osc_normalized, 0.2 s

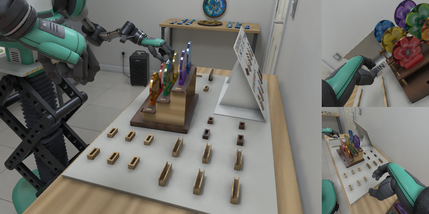R 505 -427 317, -24 31 -92, 82 58 -1, 32, tips 15 23 125, 24 71 125, 6 70 125, -10 40 66, -21 39 60. L 488 233 145, 46 0 -89, -89 0 -46, 0, tips 20 -62 114, 21 -79 126, 4 -76 126, -10 -40 66, -22 -39 59. Base. Camera 825 -826 501, -28 84 -46, 95 32 1

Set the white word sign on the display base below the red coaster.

[0.000, 0.000, 0.000, 0.000, 0.000, 0.000, 0.32, 0.000, 0.000, 0.000, 0.000, 0.000, 0.000, 0.000, 0.000, 0.000, 0.000, 0.000, 0.000, 0.000, 0.000, 0.000, -0.175, -0.213, -0.061, 0.003, 0.006, 0.001, 1.00, 0.000, 0.000, 0.000, 0.000, 0.000, 0.000, 0.000, 0.000, 0.000, 0.000, 0.000, 0.000, 0.000, 0.000, 0.000, 0.000, 0.000, 0.000]
